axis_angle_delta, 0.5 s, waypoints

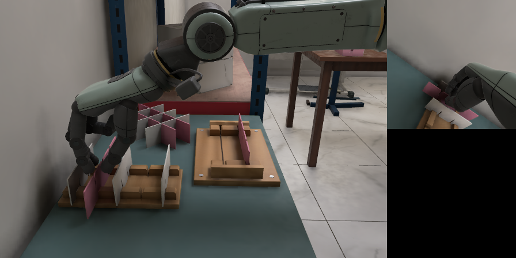R 764 100 884, 21 1 -98, 98 6 21, 6, tips 19 44 148, 31 69 150, 8 69 150, -13 49 79. Base. Camera 573 565 1147, 8 -92 -39, -100 -9 0

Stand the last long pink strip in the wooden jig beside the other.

position: 0.0 0.0 -1.0; gripper: 0.6; thumb: 0.0 0.0 0.0; index: 0.0 0.0 0.0; middle: 0.0 -0.1 -0.1; ring: 0.0 0.0 -0.1
base: 0.0 0.0 0.0
